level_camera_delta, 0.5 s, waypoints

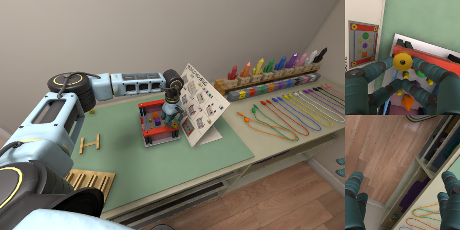R 473 328 104, 0 100 0, -76 0 65, 112, tips 19 -66 131, 19 66 131, -19 66 131, -19 -66 131. L -1 487 439, 0 100 0, -84 0 -54, 22, tips 18 19 130, 19 -19 131, -19 -7 127, -19 4 127. Base. Head 27 45. Camera 602, 0 71 71, 100 0 0

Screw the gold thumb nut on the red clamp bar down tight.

R500500500i500500500m500500500r500500500 L500499500500500500510t500505500i500496500m500493501r500507501 B500500500
